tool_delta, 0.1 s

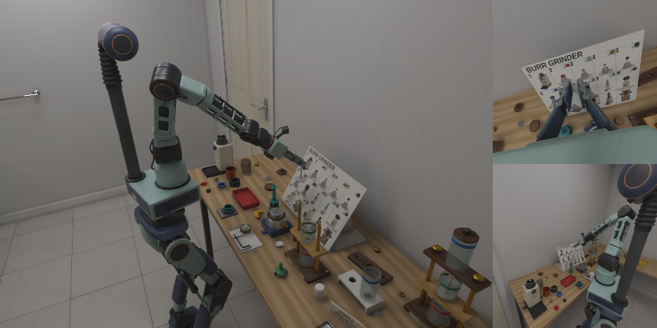R 193 659 1222, 73 63 26, 33 1 -94, 15. Base. Camera 1737, -2 47 88, 100 5 0

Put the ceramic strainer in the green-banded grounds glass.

R503554490494501504493
